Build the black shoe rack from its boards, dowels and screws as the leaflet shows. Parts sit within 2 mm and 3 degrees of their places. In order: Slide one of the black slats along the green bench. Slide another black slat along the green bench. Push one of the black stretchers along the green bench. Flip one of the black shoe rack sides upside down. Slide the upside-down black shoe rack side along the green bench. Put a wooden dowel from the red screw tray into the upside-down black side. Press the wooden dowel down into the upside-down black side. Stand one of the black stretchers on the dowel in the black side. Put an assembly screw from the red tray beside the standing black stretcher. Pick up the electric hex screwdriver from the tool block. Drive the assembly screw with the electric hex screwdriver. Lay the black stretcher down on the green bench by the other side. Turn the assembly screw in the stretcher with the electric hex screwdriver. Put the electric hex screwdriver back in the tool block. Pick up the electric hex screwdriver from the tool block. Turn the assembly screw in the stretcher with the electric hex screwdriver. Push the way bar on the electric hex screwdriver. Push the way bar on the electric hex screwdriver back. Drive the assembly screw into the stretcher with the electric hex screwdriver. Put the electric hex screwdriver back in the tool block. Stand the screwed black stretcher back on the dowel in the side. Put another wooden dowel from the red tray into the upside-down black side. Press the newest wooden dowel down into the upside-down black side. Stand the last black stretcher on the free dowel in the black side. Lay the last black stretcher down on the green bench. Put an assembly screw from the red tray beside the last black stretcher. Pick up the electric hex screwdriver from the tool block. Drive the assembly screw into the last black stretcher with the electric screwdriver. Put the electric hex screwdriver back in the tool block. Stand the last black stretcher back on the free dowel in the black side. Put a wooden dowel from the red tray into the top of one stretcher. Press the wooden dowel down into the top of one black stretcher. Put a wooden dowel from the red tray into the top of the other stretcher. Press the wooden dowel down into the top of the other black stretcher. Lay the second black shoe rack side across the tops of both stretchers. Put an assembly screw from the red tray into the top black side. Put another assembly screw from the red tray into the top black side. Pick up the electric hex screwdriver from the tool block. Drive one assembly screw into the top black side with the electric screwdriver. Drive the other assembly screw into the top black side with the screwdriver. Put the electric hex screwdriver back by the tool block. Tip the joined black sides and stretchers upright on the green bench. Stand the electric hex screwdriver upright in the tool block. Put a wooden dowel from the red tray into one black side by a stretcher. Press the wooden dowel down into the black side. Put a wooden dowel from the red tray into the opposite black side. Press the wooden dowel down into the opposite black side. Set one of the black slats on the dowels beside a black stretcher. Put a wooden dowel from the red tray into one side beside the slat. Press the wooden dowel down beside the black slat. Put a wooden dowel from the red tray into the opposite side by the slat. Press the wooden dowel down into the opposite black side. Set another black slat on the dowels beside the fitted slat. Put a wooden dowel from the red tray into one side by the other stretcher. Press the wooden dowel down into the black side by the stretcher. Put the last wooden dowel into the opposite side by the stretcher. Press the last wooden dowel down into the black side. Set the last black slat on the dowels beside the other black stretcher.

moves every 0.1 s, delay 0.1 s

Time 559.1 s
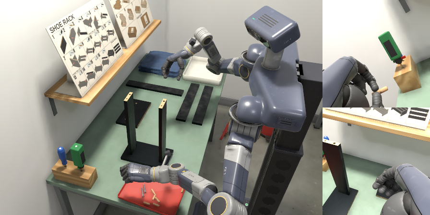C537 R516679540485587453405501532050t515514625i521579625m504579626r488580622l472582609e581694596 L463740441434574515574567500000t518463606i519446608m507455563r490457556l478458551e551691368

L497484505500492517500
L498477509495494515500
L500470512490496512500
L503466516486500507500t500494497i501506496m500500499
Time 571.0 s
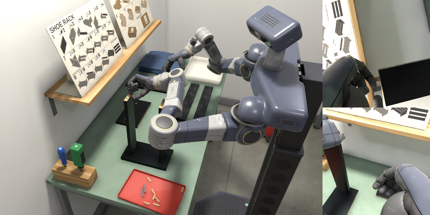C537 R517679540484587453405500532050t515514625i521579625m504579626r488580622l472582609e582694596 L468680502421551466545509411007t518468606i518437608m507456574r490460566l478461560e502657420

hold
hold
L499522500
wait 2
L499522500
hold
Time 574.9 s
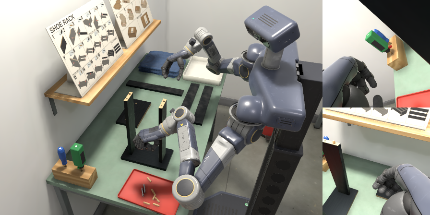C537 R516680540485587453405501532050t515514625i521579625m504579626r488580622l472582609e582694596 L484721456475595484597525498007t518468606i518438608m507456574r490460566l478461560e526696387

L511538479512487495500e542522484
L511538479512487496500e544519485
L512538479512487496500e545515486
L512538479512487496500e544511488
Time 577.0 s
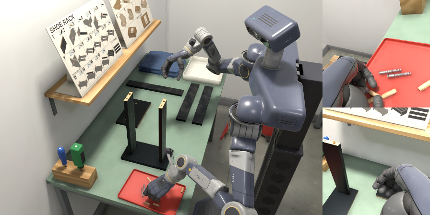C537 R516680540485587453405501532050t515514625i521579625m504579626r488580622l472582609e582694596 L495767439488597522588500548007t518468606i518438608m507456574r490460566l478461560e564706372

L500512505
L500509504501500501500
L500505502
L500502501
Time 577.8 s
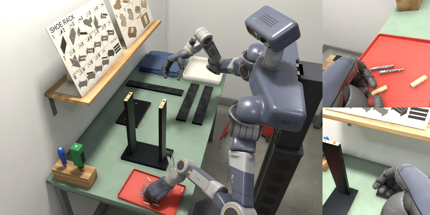C537 R516679540484587453405501532050t515514625i521579625m504579626r488580622l472582609e582694596 L494772441486596524588500548006t518468606i518438608m507456574r490460566l478461560e565710375

Lt500495500i501505500
hold
Lt500496500i501505500
Li500505500
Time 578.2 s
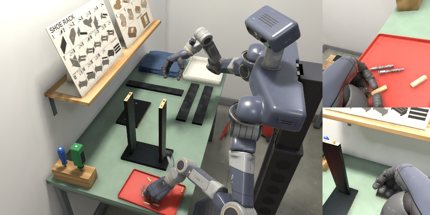C537 R516680540484587453405501532050t515514625i521579625m504579626r488580622l472582609e582694596 L494772441487596524588500548000t518464606i519442608m507456574r490460566l478461560e565710375

Li500505500
Lt500501500i499500500
Lt500501499i500501499m500500499r500500499
Lt501498498i501503498m500500497r500500497l501499498
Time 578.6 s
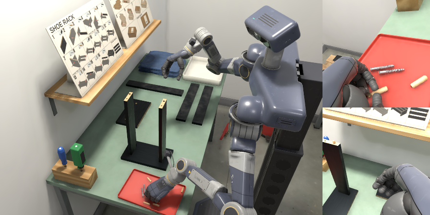C537 R516680540485587453405501532050t515514625i521579625m504579626r488580622l472582609e582694596 L494772441486596524588500548000t518464606i519445608m507456574r490460566l478461560e565710375

Lt501497498i501504498
L501500500t501495498i501505498m500500497r500500497l501499497
Lt500497499i500503499m500500497r500500497
L501500500m500500497l500500498
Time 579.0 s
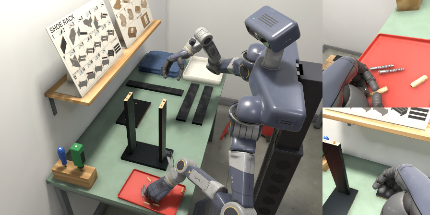C537 R516680540485587453405501532050t515514625i521579625m504579626r488580622l472582609e582694596 L494773441486596524588500548000t518464605i519446607m507456571r490460563l479460557e565710375

L501501500t500498500i500502500m500500497r500500497l500500498
Li500501500m500500497r500499498l500500498
Li500502500l500499498
Lt500497499r500499499
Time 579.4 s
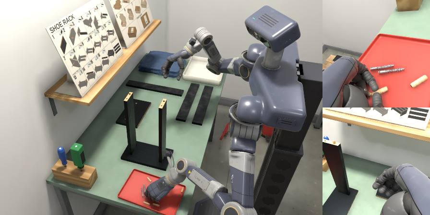C537 R516679540484587453405501532050t515514625i521579625m504579626r488580622l472582609e582694596 L494773441486596524588501548000t518464606i519446607m507456567r490459560l479460554e565710375

L501501500i501503499m500500499r500499498l500499499
hold
hold
hold
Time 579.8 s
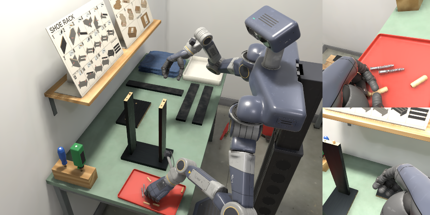C537 R516680540484587453405501532050t515514625i521579625m504579626r488580622l472582609e582694596 L494773441486596524588501548000t518464606i520446607m507456566r490458558l478459553e565710375

Lr500500501
hold
hold
L501498500
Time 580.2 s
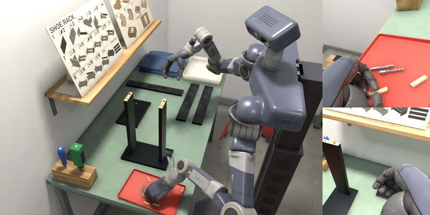C537 R516680540484587453405501532050t515514625i521579625m504579626r488580622l472582609e582694596 L494773441486596524588501548000t518464606i520446607m507456566r490458559l478459553e565710375

L501496500
L501491500t500496498i500504498
L501487500t500497499i500503499r500500499
L501487500i500502499m500500501r499500500
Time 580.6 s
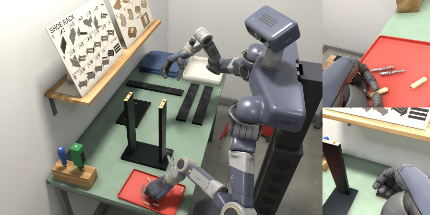C537 R516680540485587453405501532050t515514625i521579625m504579626r488580622l472582609e582694596 L494770441486596524588500548000t518464606i519446608m507456566r490458559l478459553e565709375

L501490500r500500501l501501501
hold
Lm500500501
hold
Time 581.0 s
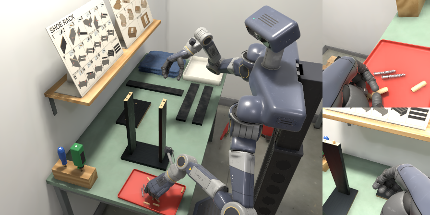C537 R516680540484587453405501532050t515514625i521579625m504579626r488580622l472582609e582694596 L494767441486596524588500548000t518464606i519446608m507456567r490458560l479460554e565709374

L501499500
L501498500i500503498
L501495500t501496499i501504498m500500499r500500499l500500499
L501491500t501496498m500500498r500499498l500499499
L501484500499501501500l500499498
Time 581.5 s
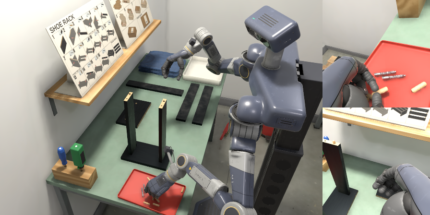C537 R516680540485587453405501532050t515514625i521579625m504579626r488580622l472582609e582694596 L494765441487596524588500548000t518464606i519446608m507456567r490458559l479460554e565708374

L500478501498503501500i500505497m500499498r499499498
L499474503495505502500e486491497
L498472505491508504500
L497469507489510506500
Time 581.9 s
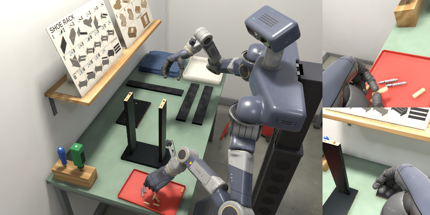C537 R516679540484587453405501532050t515514625i521579625m504579626r488580622l472582609e582694596 L494756442485597519590505543000t518464606i519446608m507455564r490457557l478459552e562706373

L497466508487511506500
L497465508486512506500
L497465508487512507500t500495498i501505497m500500499r500500499l500500499e472484502
L497465508487512507500e471482503
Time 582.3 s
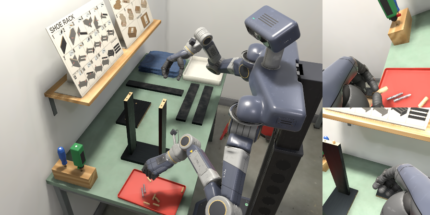C537 R516680540485587453405501532050t515514625i521579625m504579626r488580622l472582609e582694596 L491741445478598503595521524000t518464606i519446608m507455564r489457557l478459552e551701373

L498466508487512506500e472481505
L498466508487511506500e472480506
L497465508487511507500e474478506
L497465507487512507500e478476506
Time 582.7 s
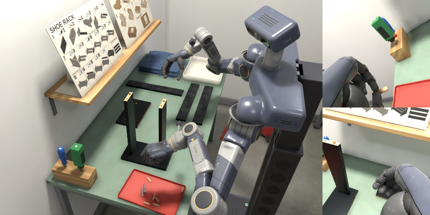C537 R516680540484587453405501532050t515514625i521579625m504579626r488580622l472582609e582694596 L490725447468594489595532501000t518464606i519446608m507455563r490458556l478459551e539692375

L498465507487512506500e479473505
L498466507487512506500
L498466507486512507500
L498466507486511507500
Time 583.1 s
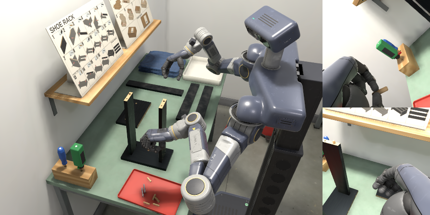C537 R516680540484587453405501532050t515514625i521579625m504579626r488580622l472582609e582694596 L488710450456587477589539477000t518464606i519446608m507455563r490458556l478459551e530681377

L498466507487512506500e491470504
L498466507487512506500e495469500
Re501500500 L498465507487512507500e498469500
L498465506487512507500t500496498e502471500
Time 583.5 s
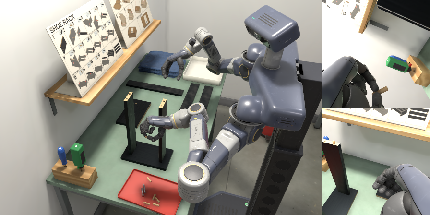C537 R516679540484587453405501532050t515514625i521579625m504579626r488580622l472582609e582694596 L486694453443576469579540453000t518464606i519446608m507455563r490458556l478459551e525668378

L498466506487512506500t500495498e506471497
L498466506487512506500t500494498i501506497e509472496
L498467507488512506500t500493497i501507496e509479496
L502472511488511507500t501492496i502508495e499492503
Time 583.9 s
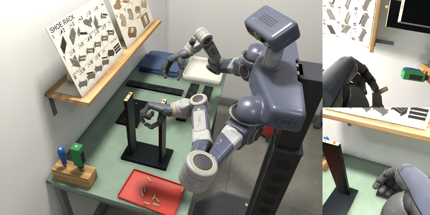C537 R516680540485587453405501532050t515514625i521579625m504579626r488580622l472582609e582694596 L484679456431564466565535432000t518463606i519446608m507455563r490458556l478459551e527655377

L506479516487511507500i502509494r500499499e490497509
L512488525487512506500i502508495m500500499l500499500e479501520
L517495533487512506500t500496498i500505497e468502533
L523502539487512507500e462500546
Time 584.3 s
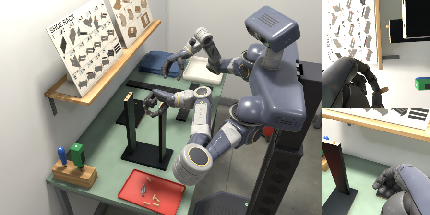C537 R516679540485587453405501532050t515514625i521579625m504579626r488580622l472582609e582694596 L487671465419550469548525416000t518463606i520446608m507455563r490457556l478458551e523652381

L526505541487512507500l501500500e466491556
L526506541487511506500m499500501r500500501e472482558
L524506538488510505500
L521505532490509505500
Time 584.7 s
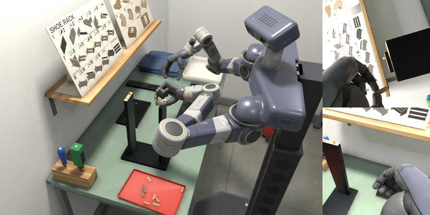C537 R516680540485587453405501532050t515514625i521579625m504579626r488580622l472582609e582694596 L497673483410536475531511405000t518463606i519446608m506455563r490457556l478458551e509648404

L517504526492508504500
L512503519494506502500
L509502513496504501500
L505501506498502501500
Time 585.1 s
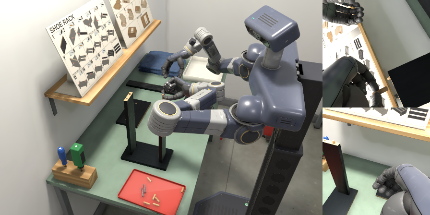C537 R516680541484587453405501532050t515514625i521579625m504579626r488580622l472582609e582694596 L503674494406529481520501402000t518463606i519446608m506455563r490457557l478458551e504644422

hold
hold
L501502499
L502505500
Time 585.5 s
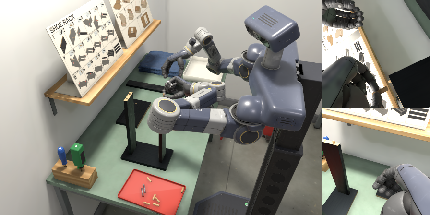C537 R516680540484587453405501532050t515514625i521579625m504579626r488580622l472582609e582694596 L503674495406528482519501402000t518463606i519446608m506455563r490457557l478458551e504644425

L502505500
L501503500
hold
hold
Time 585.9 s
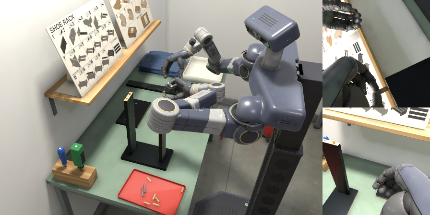C537 R516680541484587453405501532050t515514625i521579625m504579626r488580622l472582609e582694596 L504676496406528482519501402000t518463606i519446608m506455563r490457557l478458551e504645426

hold
L501500499
L501501498
L501502498
L501503499e501498500
L501504499
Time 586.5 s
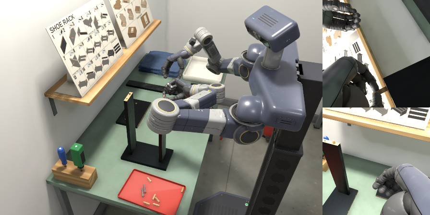C537 R516680541484587453405501532050t515514625i521579625m504579626r488580622l472582609e582694596 L504677495406528482519501402000t518463606i519446608m506455563r490457557l478458551e504645426

L501503499
L501503499t501495498i501506496
Lt501494497i501507495r500500499
Lt502493497i502508495m500500499
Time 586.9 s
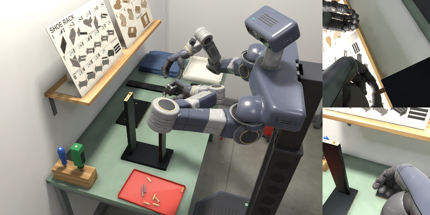C537 R516679541484587453405501532050t515514625i521579625m504579626r488580622l472582609e582694596 L504678496406528482519501402000t517463606i519446608m506455563r490457557l478458551e504645426

Lt502492496
Lt502491496i502509494
L501500499i501510493
hold
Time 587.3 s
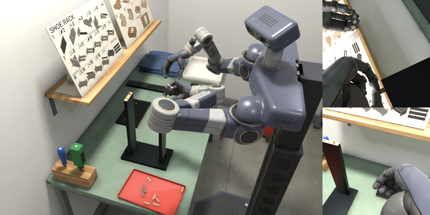C537 R516680541484587453405501532050t515514625i521579625m504579626r488580622l472582609e582694596 L504678496406528482519501402000t517463606i521446609m506455563r490457556l478458551e504645426

hold
L501499499
Lt501494497i501506496
Lt500499500i500501500
Lt500501500i500499500
Lt500503500i500497500
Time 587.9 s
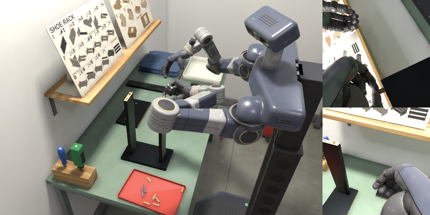C537 R516680541484587453405501532050t515514625i521579625m504579626r488580622l472582609e582694596 L504678496406528482519500402000t517463606i519446609m506455562r490457556l478458551e504645426

Lt500504500i499496500
Lt500506500i499492500m500500502r500501501l500501501
Lt500503500m500501506r500500503l500500503
Lm500502507r500501504l500501504
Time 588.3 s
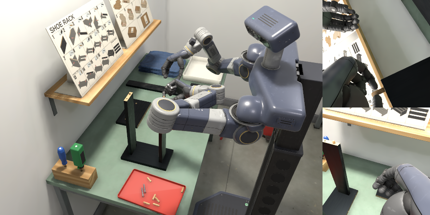C537 R516680540484587453405501532050t515514625i521579625m504579626r488580622l472582609e582694596 L504678496406528482519501402006t517468606i518440608m506455564r490458557l478459551e504645426

Lt501500500m500501507r500503504l501503504
Li500500499m500500506r500502505l501502505
Lm500499503r500501505
Lm500500502r500500504
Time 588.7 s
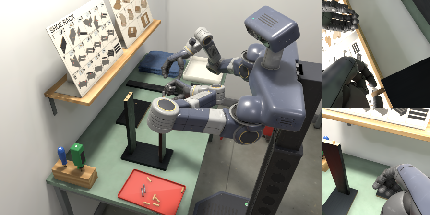C537 R516680541484587453405501532050t515514625i521579625m504579626r488580622l472582609e582694596 L504678496406528482519501402007t518469606i518437608m506457572r490460563l479461557e504645426

L501498499m500500502l500500502
L501495499
L501492499r500500501
L501488498
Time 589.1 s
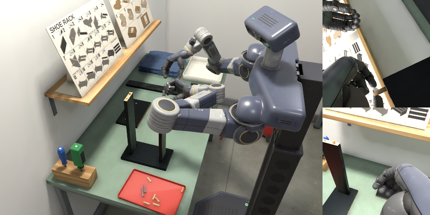C537 R516680541484587453405501532050t515514625i521579625m504579626r488580622l472582609e582694596 L504677496406528482519501402007t518469606i518437608m506457574r490460566l478461560e504645426

L501488496501500497500
L501492492502500491500
L500496488502500487500
L500498488503500487500
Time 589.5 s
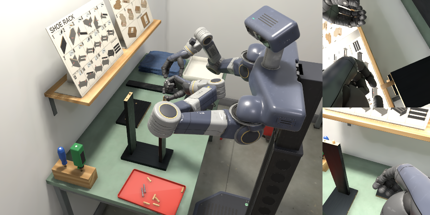C537 R516680541484587453405501532050t515514625i521579625m504579626r488580622l472582609e582694596 L504673493409536482519501402007t518469606i518437608m506457574r490460566l478461560e505645421

L500498490503500489500
L500499493502500491500
L501499496501500495500
L501499498
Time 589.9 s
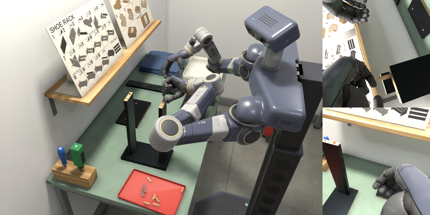C537 R516680540484587453405501532050t515514625i521579625m504579626r488580622l472582609e582694596 L504674490415551484519501402007t518469606i518437608m506457574r490460566l478461560e506651411

hold
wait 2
L501502499
L501505499
L502506499
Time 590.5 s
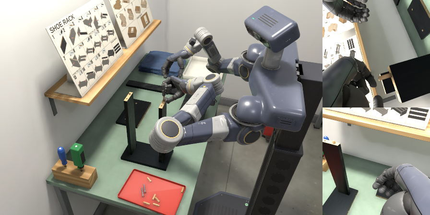C537 R516680540484587453405501532050t515514625i521579625m504579626r488580622l472582609e582694596 L503674490416551484519501402007t518469606i518437608m506457574r490460566l478461560e506651410

L502506500500500499500
L501506500
L501508499
L501509499i500500501
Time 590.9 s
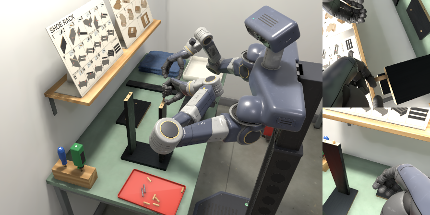C537 R516679540484587453405501532050t515514625i521579625m504579626r488580622l472582609e582694596 L504676490416552484519501402007t518469606i518437607m506457574r490460566l478461560e506653410

L501511500
L501512500
L501512499i500500502
L501513499
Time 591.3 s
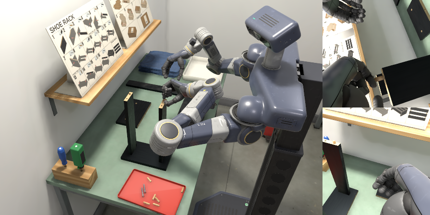C537 R516679540484587453405501532050t515514625i521579625m504579626r488580622l472582609e582694596 L504678490416551485520503402007t518469606i518438607m506457574r490460566l478461560e505654410

L501514499497500499500
L501514499
L501514499
L501515499
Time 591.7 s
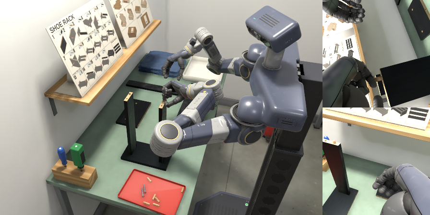C537 R516679540484587453405501532050t515514625i521579625m504579626r488580622l472582609e582695596 L504679490415551485520504402007t518469606i518438607m506457574r490460566l478461560e505655410

L501515499i500499503
L501515499
L501515499
L500515499
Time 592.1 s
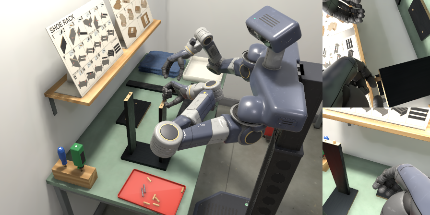C537 R516679540484587453405501532050t515514625i521579625m504579626r488580622l472582609e582695596 L504679490415551485520505402007t518469606i518438607m506457574r490460566l478461560e505656410

L500516500
hold
hold
Li500499503
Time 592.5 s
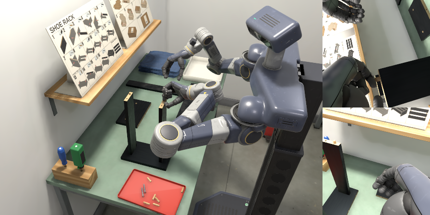C537 R517679540484587453405501532050t515514625i521579625m504579626r488580622l472582609e582695596 L504679490415551486520505402007t518469606i518438607m506457574r490460566l478461560e505656410

hold
hold
L500516499i500498503
hold
hold
L500517499i500498504
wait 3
L500517500
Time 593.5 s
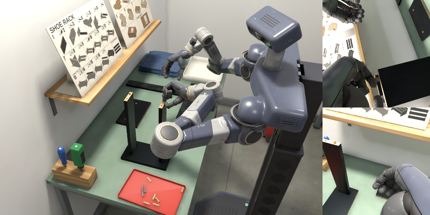C537 R517679540484587453405500532050t515514625i521579625m504579626r488580622l472582609e582694596 L504680490415551486520506402007t518469606i518437608m506457574r490460566l478461560e505656409

hold
hold
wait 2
L499508499i500498503
L498497499
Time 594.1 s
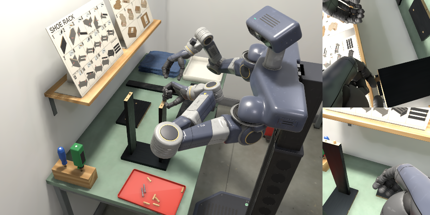C537 R517679540484587453405500532050t515514625i521579625m504579626r488580622l472582609e582694596 L504680490415551486520506402007t518469606i518437608m506457574r490460566l478461560e505656410

L498482500
L502467500i500499500
L512464501i500501497e501475513
L517468502i500502497
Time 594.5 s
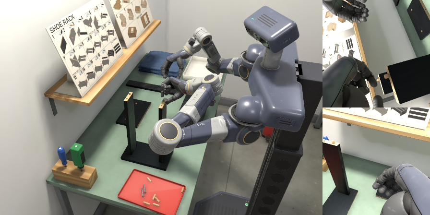C537 R515680541485587453405501532050t515514625i521579625m504579626r488580622l472582609e581694597 L503673490416552484520501402008t518469606i518435611m506457574r490460566l478461560e505652411

L514477503
L508487502
L503494500
L501498499
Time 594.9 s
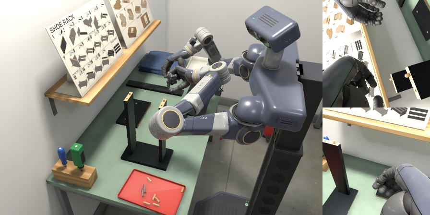C537 R516679541484587453405501532050t515514625i521579625m504579626r488580622l472582609e582694596 L509662491416552484519501402007t518469606i518437608m506457574r490460566l478461560e506644416

hold
hold
hold
hold
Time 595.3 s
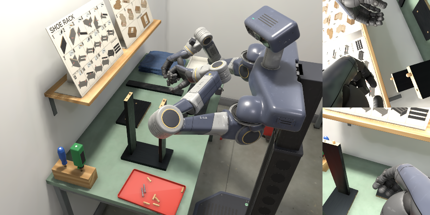C537 R516679540485587453405501532050t515514625i521579625m504579626r488580622l472582609e582694596 L509662491416552484520501402007t518469606i518437608m506457574r490460566l478461560e506644417

hold
R501500499 L501501500
hold
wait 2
Le498505501
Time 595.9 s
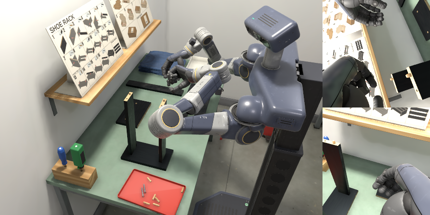C537 R516679540484587453405501532050t515514625i521579625m504579626r488580622l472582609e582694596 L509662491416552483520501402007t518469606i518437608m506457574r490460566l478461560e506644417

Le494515507
Le492521512
Le494517511
hold
